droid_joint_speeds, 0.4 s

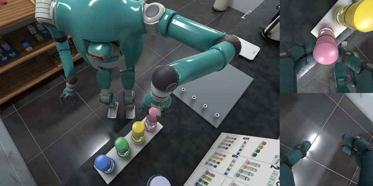R joints -19 23 -19 93 150 44 -40, 153 -387 469, 35 -37 -86, -14 -93 34, 61, tips 0 -40 146, 12 39 147, -12 38 147. L joints 90 76 -55 114 -82 97 -32, 443 239 981, 0 -1 -100, -5 -100 1, 38, tips 0 28 145, 12 -27 146, -12 -27 146. Torso joints 439. Base. Camera 683 169 1536, -51 2 -86, -2 100 3

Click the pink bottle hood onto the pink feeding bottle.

[0.00, 0.00, 0.00, 0.00, 0.00, 0.00, 0.00, 0.51, 0.000, 0.000, 0.000, 0.000, 0.000, 0.000, 0.000, 0.000, 0.000, -0.01, 0.00, 0.00, 0.00, -0.01, -0.01, 0.00, 0.69, 0.000, 0.084, 0.035, 0.000, -0.069, 0.023, 0.000, -0.069, 0.023, 0.000, 0.000, 0.000, 0.000]
